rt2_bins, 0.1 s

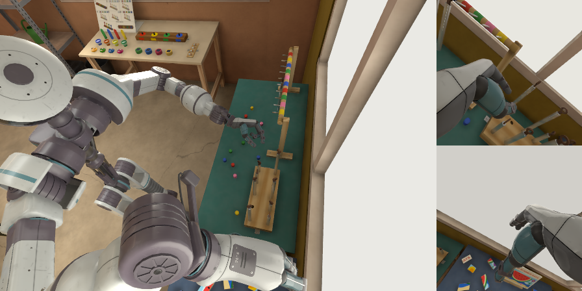R 710 -264 745, 0 0 -100, 100 0 0, 119, tips 21 -14 152, 30 130 154, 6 130 155. L 620 343 241, 58 -72 -39, -77 -64 3, 13, tips 21 -35 153, 23 -82 155, 9 -54 93. Base. Camera 717 -313 1253, -24 50 -83, 96 26 -13

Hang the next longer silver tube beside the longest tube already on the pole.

0 128 128 128 128 128 128 0 128 128 128 128 128 128 128 128 128 130 107 124 128 128 119 227 128 128 128 128 128 128 128 128 128 128 128 128
